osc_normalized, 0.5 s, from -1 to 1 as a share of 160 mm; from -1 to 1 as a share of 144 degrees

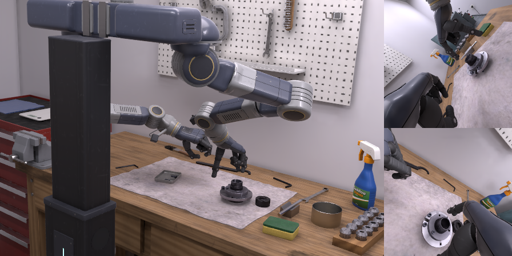R 418 -121 111, 0 0 -100, 96 -27 0, 96, tips 15 -12 123, 23 103 125, 6 106 125, -10 40 66, -22 39 60. L 502 39 101, 40 -32 -86, -15 90 -40, 9, tips 18 -30 106, 18 -64 108, 6 -44 74, -10 -40 66, -21 -39 60. Base. Camera -932 -956 677, 78 57 -26, 60 -80 4

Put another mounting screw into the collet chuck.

[0.000, 0.000, 0.000, 0.000, 0.000, 0.000, -1.00, 0.000, 0.000, 0.000, 0.000, 0.000, 0.000, 0.000, 0.000, 0.000, 0.000, 0.000, 0.000, 0.000, 0.000, 0.000, -0.075, 0.139, -0.033, -0.002, 0.029, 0.065, 0.82, 0.000, 0.000, 0.000, 0.000, 0.000, 0.000, 0.000, 0.000, 0.000, 0.000, 0.000, 0.000, 0.000, 0.000, 0.000, 0.000, 0.000, 0.000]
